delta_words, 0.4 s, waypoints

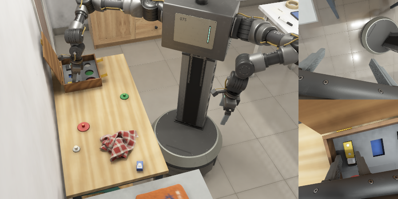R -437 1249 1418, -24 97 -8, -27 1 96, 33. L 351 1112 1025, -15 99 2, 12 0 99, 110. Base. Camera 2111, 0 71 71, 100 -1 0

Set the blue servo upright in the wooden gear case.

R right 45 up 48 near 35 ccw 10 open 21 L right 1 B500500500
